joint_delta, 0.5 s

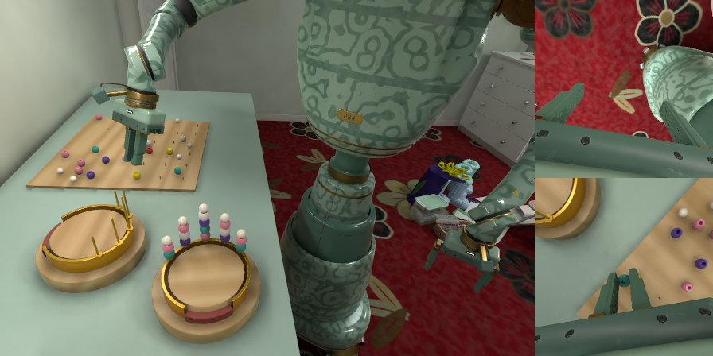R joints 30 66 -49 105 71 -73 58, 446 -385 898, 34 0 -94, 0 -100 0, 17. L joints -36 35 -15 96 35 -57 37, 88 354 655, -1 1 -100, 0 -100 -1, 110. Torso joints 411. Base. Camera 803 160 1282, -72 -39 -57, -53 85 8

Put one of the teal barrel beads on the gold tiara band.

R664337483396566320508483 B500500500
